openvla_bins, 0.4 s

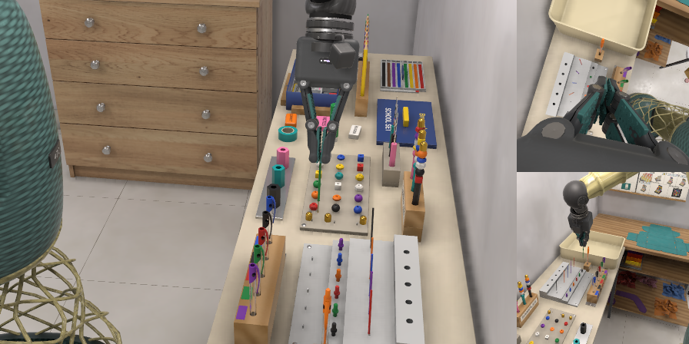R 84 -31 958, -6 99 13, -99 -8 12, 1. Camera 744, 0 -85 -52

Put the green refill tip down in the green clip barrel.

72 146 102 129 129 129 0
